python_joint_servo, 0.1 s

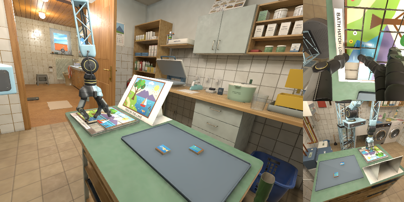R joints -6 40 -6 134 37 7 -22, 503 1 54, 0 0 -100, 97 -25 0, 24, tips 0 -25 176, 30 106 172, 0 22 178, -30 95 177. Torso joints 622. Base. Camera 29 -651 363, 84 48 -26, 51 -86 8
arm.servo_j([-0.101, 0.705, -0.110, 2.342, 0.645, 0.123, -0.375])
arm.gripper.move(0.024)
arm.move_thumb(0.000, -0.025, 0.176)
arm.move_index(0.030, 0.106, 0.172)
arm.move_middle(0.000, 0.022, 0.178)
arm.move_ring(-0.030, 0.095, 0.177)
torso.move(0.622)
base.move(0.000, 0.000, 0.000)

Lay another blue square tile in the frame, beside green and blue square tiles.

arm.servo_j([-0.081, 0.720, -0.089, 2.340, 0.647, 0.104, -0.382])
arm.gripper.move(0.009)
arm.move_thumb(0.000, -0.018, 0.173)
arm.move_index(0.030, 0.108, 0.171)
arm.move_middle(0.000, 0.011, 0.174)
arm.move_ring(-0.030, 0.095, 0.176)
